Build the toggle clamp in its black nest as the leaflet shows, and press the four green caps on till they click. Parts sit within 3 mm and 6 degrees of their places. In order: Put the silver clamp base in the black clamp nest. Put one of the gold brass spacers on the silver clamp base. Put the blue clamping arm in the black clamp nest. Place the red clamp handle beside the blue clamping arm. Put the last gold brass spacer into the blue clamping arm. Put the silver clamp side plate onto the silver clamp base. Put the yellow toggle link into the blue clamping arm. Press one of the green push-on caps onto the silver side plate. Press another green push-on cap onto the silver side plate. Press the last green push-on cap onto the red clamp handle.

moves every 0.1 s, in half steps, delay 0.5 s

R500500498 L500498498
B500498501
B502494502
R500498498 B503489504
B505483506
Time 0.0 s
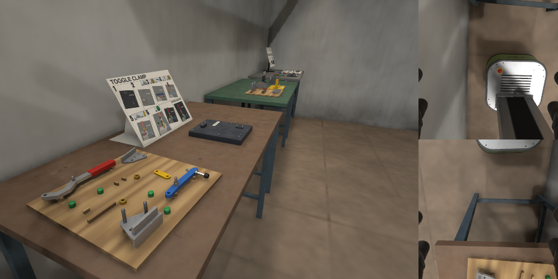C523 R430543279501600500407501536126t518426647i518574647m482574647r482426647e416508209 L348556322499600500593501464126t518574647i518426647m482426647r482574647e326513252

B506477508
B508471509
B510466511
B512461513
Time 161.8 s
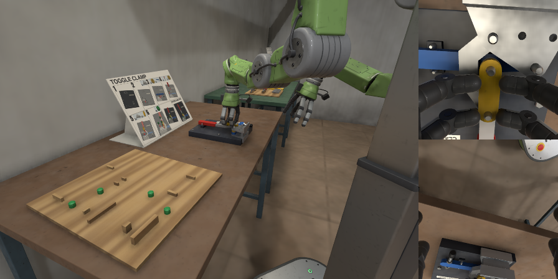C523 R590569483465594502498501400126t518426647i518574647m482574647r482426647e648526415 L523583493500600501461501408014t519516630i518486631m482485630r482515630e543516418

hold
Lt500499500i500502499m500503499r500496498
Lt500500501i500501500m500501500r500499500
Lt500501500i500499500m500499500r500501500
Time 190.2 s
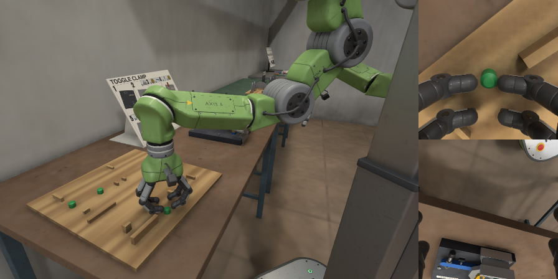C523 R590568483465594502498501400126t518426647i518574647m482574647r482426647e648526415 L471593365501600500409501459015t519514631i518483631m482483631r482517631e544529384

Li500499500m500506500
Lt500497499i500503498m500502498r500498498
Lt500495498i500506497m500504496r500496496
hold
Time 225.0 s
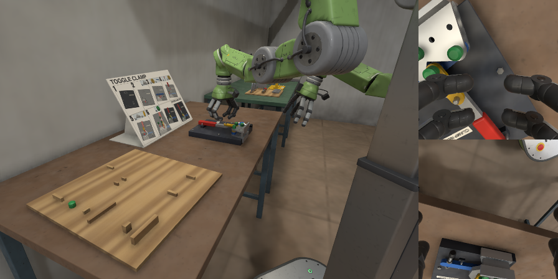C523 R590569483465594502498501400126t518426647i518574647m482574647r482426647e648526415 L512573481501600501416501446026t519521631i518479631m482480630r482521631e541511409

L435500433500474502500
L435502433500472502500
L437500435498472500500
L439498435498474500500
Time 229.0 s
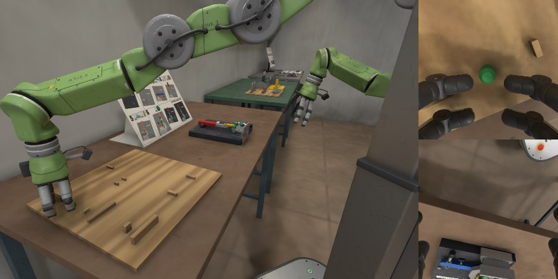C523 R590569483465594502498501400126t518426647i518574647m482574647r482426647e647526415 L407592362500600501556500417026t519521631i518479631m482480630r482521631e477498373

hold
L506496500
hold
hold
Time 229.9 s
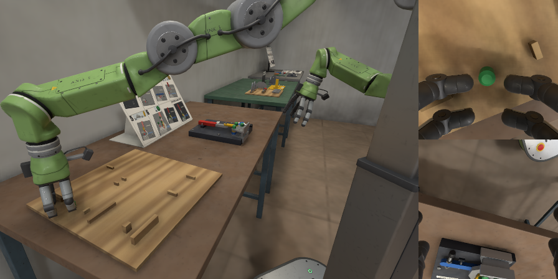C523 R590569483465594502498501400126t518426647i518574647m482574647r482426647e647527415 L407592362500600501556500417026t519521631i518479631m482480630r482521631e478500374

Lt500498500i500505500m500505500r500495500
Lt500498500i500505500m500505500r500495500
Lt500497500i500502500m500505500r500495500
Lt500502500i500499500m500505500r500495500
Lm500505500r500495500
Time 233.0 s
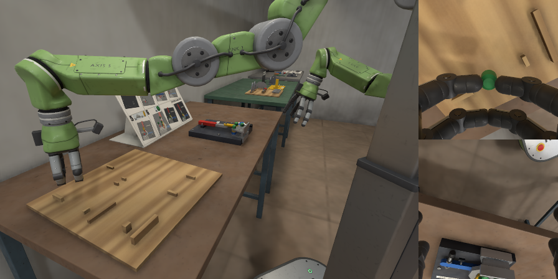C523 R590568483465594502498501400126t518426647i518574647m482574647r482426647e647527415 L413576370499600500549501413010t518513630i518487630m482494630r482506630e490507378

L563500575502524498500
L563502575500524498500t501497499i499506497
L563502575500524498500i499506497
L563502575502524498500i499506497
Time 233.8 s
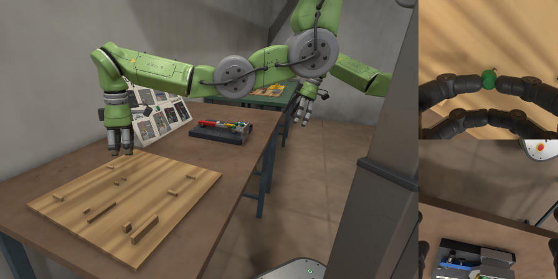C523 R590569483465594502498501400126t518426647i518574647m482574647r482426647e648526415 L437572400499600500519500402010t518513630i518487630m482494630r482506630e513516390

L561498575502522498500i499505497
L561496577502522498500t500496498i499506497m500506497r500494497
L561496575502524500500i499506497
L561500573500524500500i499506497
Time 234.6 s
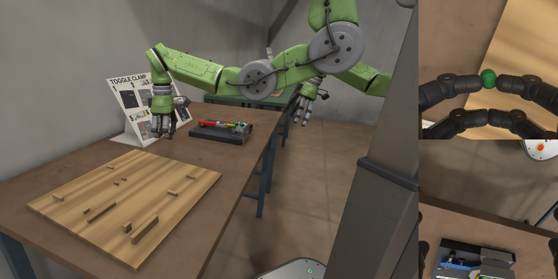C523 R590569483465594502498501400126t518426647i518574647m482574647r482426647e648526415 L462572431500600500485500401009t519513631i518488630m482494630r482506630e530519396

L561500575502522498500i499506497
L559500573502524500500i499506497
L559498571500524500500i499506498
L559496571500524498500i499506498
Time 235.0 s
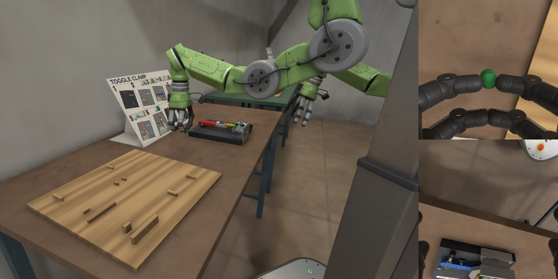C523 R590569483465594502498501400126t518426647i518574647m482574647r482426647e648526415 L474572447500600500468500405009t519513631i518488630m482494630r482506630e534519399

L559496573502522498500i499506497
L559498573502522500500i499506497
L557498569502522500500i499506497
L553498562502522498500i499506497
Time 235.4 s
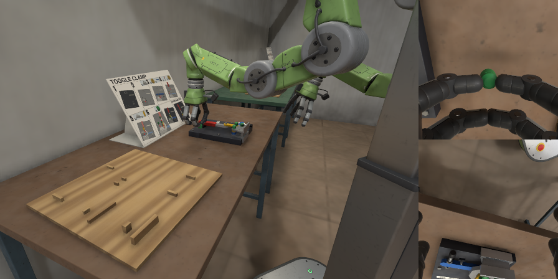C523 R590569483465594502498501400126t518426647i518574647m482574647r482426647e648527415 L487573463500600500452500412009t519513631i518488630m482494630r482506630e536519403

L550498556502518498500i499506497
L546500552502516500500i499506497
L540502546500514500500i499506497
L534504538500514500500i499506497
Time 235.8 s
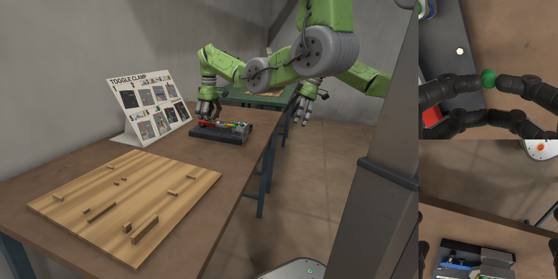C523 R590569483465594502498501400126t518426647i518574647m482574647r482426647e648527415 L499572478500600500438500421009t519513631i518488631m482494630r482506630e537518410

L531506533502512500500
L525508527502510500500
L517510521502506500500
L510514510502504500500
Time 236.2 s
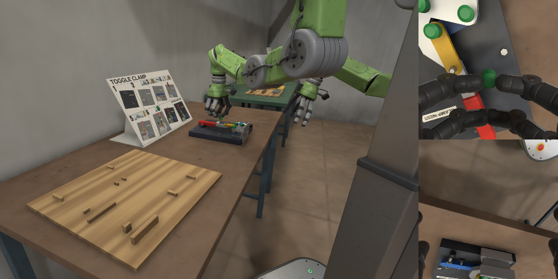C523 R590569483465594502498501400126t518426647i518574647m482574647r482426647e648527415 L510573492500600500428500431009t519513631i518488631m482494630r482506630e538516420

L504514502
L500510500
hold
hold
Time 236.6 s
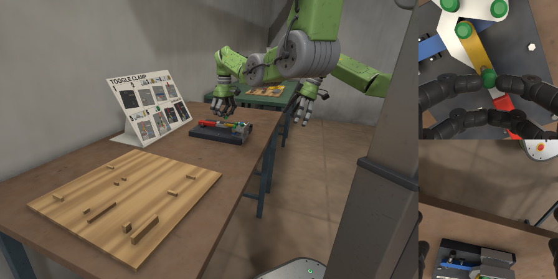C523 R590569483465594502498501400126t518426647i518574647m482574647r482426647e648527414 L515574497500600500423500436009t519513631i518488631m482494630r482506630e539516423

hold
hold
hold
L498500496
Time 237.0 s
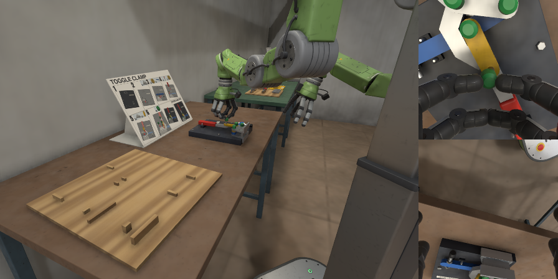C523 R590569483465594502498501400126t518426647i518574647m482574647r482426647e648527414 L516577499500600500422500437009t519513631i518488631m482494630r482506630e539517424

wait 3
L502498498498500500500
L502500498496500502500
L500500498496500504500
L500500496496500506500
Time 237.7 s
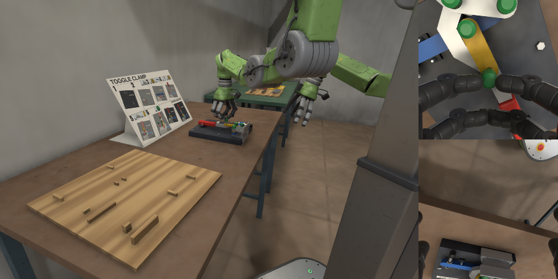C523 R590569483465594502498501400126t518426647i518574647m482574647r482426647e648527415 L516577498500600501422501437009t519513631i518488631m482494630r482506630e539517424

L500500496496500506500
hold
hold
hold
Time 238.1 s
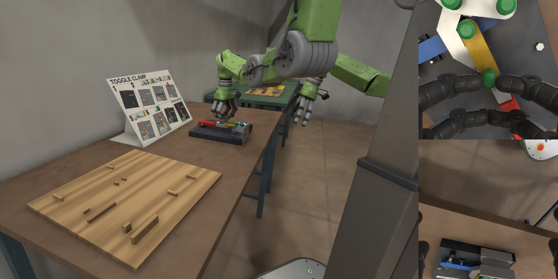C523 R590569483465594502498501400126t518426647i518574647m482574647r482426647e648527415 L516577498499600499422499437009t519513631i518488631m482494630r482506630e539517425

L502500498
hold
hold
L500502498
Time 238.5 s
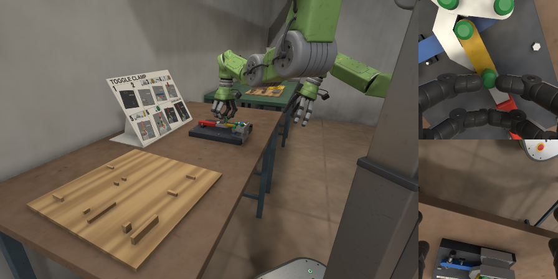C523 R590569483465594502498501400126t518426647i518574647m482574647r482426647e648527415 L515578498496600497422495437009t519513631i518488631m482494630r482506630e540516426

hold
L500502498500500502500
L500502498
L500504498
hold
L500504496
L500504498
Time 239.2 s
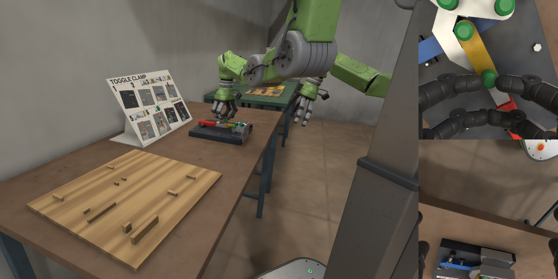C523 R590569483465594502498501400126t518426647i518574647m482574647r482426647e648527415 L516578498496600496422495437009t519513631i518488631m482494630r482506630e540516426

L500504498
L500504498
hold
hold
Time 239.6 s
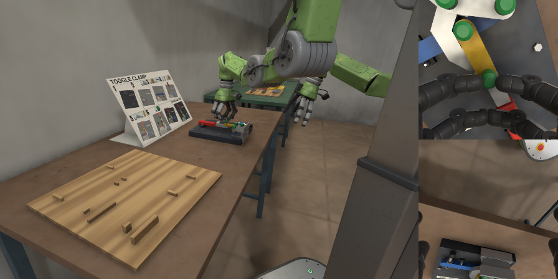C523 R590569483465594502498501400126t518426647i518574647m482574647r482426647e648527414 L515579498496600496422494437009t519513631i518488631m482494630r482506630e540517426

Lt499495497i499507496m500507496r500492496
L500502498t499492495i499511493m500511493r500489493
Li499512493m500512493r500488493
L500504498t500491495i499513493m500513493r500487492
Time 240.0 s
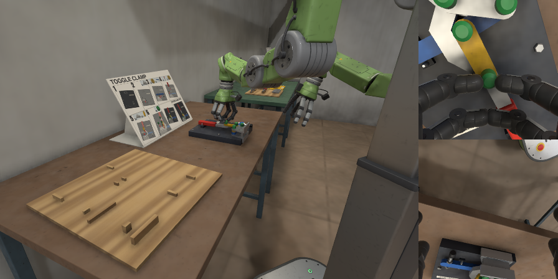C523 R590569483465594502498501400126t518426647i518574647m482574647r482426647e648527414 L515580498496600496422494437009t519513631i518488631m482494630r482506630e540517426

Li499513493
L500506498i499513493
hold
L502508498
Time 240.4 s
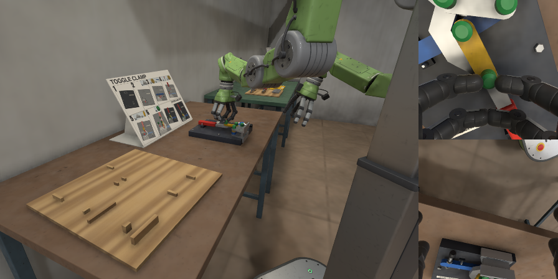C523 R590569483465594502498501400126t518426647i518574647m482574647r482426647e648527415 L515580498496600496422494437009t518513631i518487631m482494630r482506630e540517426

L502508496
L502510496i499513493
Li499513493
L500510496i499513493
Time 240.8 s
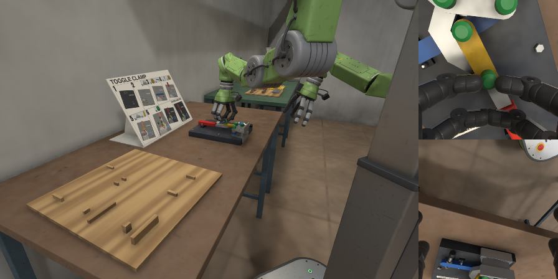C523 R590569483465594502498501400126t518426647i518574647m482574647r482426647e648527415 L515580498496600496422494437009t518513630i518487631m482495630r482506630e540517426

L500510498i499513493
Li499513493
Li498513493
Li498513493
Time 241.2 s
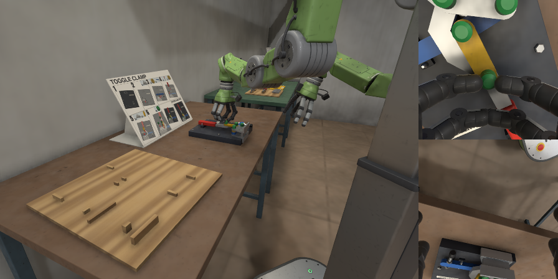C523 R590569483465594502498501400126t518426647i518574647m482574647r482426647e648527415 L515581498496600496422494437010t518513630i518487630m482495630r482506630e540517426

Li498513493
Li498513493
L500506498i498513493
L502504498i498513493
L502500498i498513493
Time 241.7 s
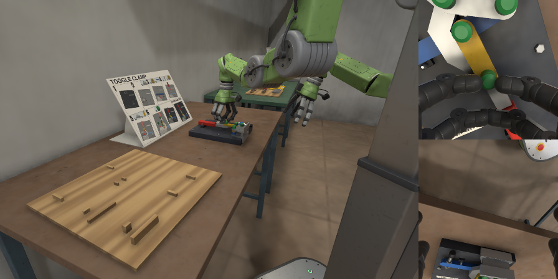C523 R590568483465594502498501400126t518426647i518574647m482574647r482426647e648527415 L515581498496600496422494437010t518513630i518487630m482495630r482506630e540517426

L502498498i498513493
Li498513493
Li498513493
L502498498i498514493
Li498514493
L500498498i498514493
L500498498i498513492
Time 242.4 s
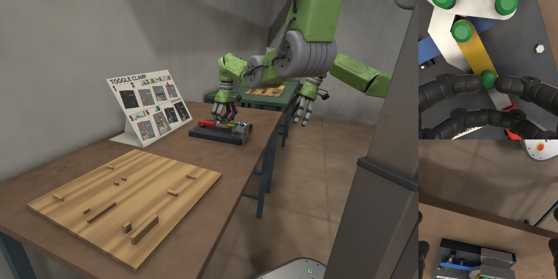C523 R590569483465594502498501400126t518426647i518574647m482574647r482426647e648527415 L515581498496600496422494437009t518513630i518487631m482495630r482506630e540517426

Li498513492
Li498513492
Li498513492
Li498513492
Li497513492
Li497513492
L500496498i497513492
Li497513492
Li497513492
Li497514492
Li497514492
Li497514492
Li497514492
Li497514492
Li497514492
Li497514492
Li497514492
Lt500493495i498510494m500509494r500490494
Lt500498498i499504498m500503498r500496498
Lt500501500i500499500m500499500r500501500
Lt500502500
Lt500503500i500497500m500499500r500502500
Lt500503500m500498499r500502499
Lt500505500i500494500m500493500r500507500
Lt500509500i500490499m500486500r500514500
Lt500513501i500486499m500482501r500518500
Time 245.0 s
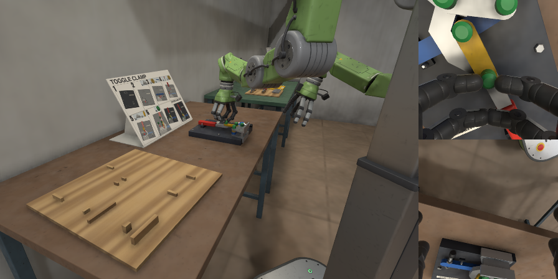C523 R590569483465594502498501400126t518426647i518574647m482574647r482426647e648527414 L515580498495600496422494437011t518513631i518486632m482493631r482507631e540517425

Lt500509500i500490499m500485500
Lt500505500i500495500m500491500
Lr500504500
hold
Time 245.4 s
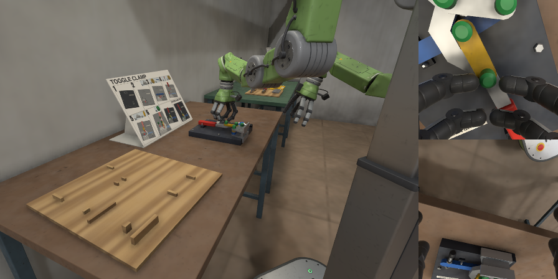C523 R590569483465594502498501400126t518426647i518574647m482574647r482426647e648527414 L515580498496600496422494437019t518518631i518483632m482489630r482511630e540517425

Lt500499499
hold
hold
L500498498
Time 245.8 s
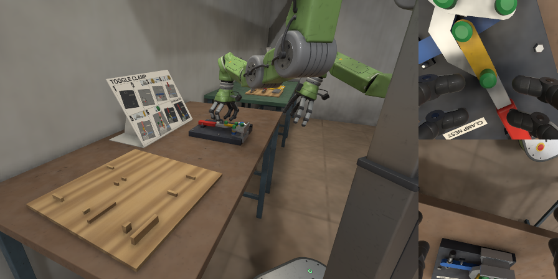C523 R590569483465594502498501400126t518426647i518574647m482574647r482426647e648527415 L515580498496600496422494437041t518529631i518472631m482473631r482527630e540517426

L500494498
L500488498
L500480496
L500472496
L502466498
L500464496
L487468481500498498500
L473474467500496498500
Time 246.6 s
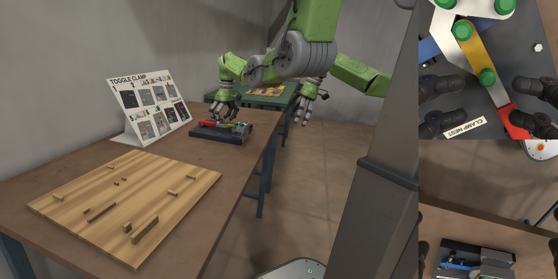C523 R590569483465594502498501400126t518426647i518574647m482574647r482426647e648527415 L515579498496600496422494437040t518528630i518471631m482472631r482528630e540517425

L464476454500494498500
L458476450502494498500
L452474444502492498500
L451472440500492498500
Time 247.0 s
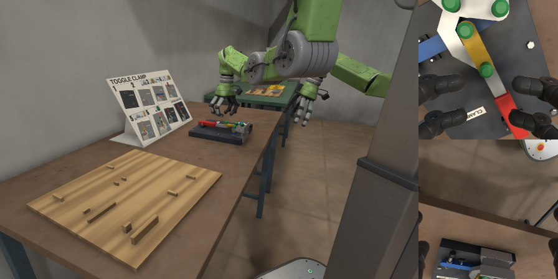C523 R590569483465594502498501400126t518426647i518574647m482574647r482426647e648527415 L515573497495600497422494437040t518528630i518471631m482472631r482528630e540514425

L449472436500492498500
L449474438500492498500
L453476440500492498500
L456474444500494498500
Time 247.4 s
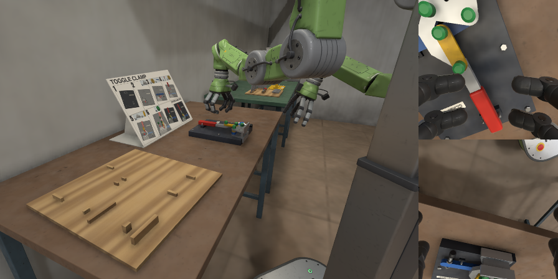C523 R590569483465594502498501400126t518426647i518574647m482574647r482426647e648527415 L508567489497600498425496434040t518528630i518471631m482472631r482528630e538514419

L462478450500494500500
L466480456500494500500
L470482463500496500500
L475484469500496500500
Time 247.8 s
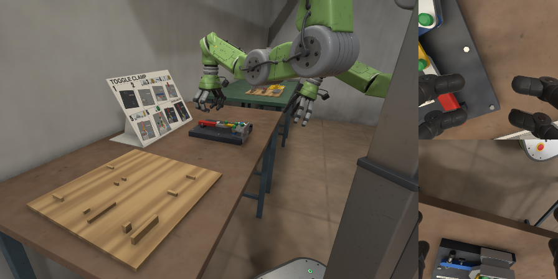C523 R590569483465594502498501400126t518426647i518574647m482574647r482426647e648527415 L498562477499600499429499430040t518528630i518471631m482472631r482528630e537513411

L481488475500496500500
L485490479
L489492483500498500500
L495494488
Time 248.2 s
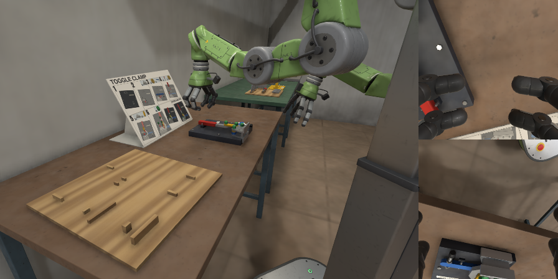C523 R590569483465594502498501400126t518426647i518574647m482574647r482426647e648527415 L489557466500600500432500427040t518528630i518471631m482472631r482528630e535511406

hold
L500498496
hold
hold
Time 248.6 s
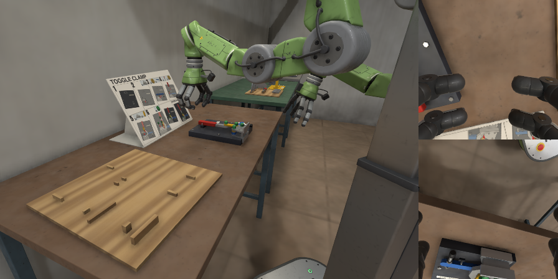C523 R590569483465594502498501400126t518426647i518574647m482574647r482426647e647527415 L484555461500600500434500425040t518528630i518471631m482472631r482528630e534510405

hold
hold
hold
hold
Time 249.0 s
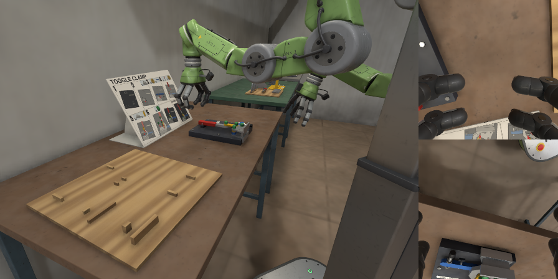C523 R590569483465594502498501400126t518426647i518574647m482574647r482426647e648527415 L483554460500600500434501425040t518528630i518471631m482472631r482528630e534509404

hold
hold
hold
hold
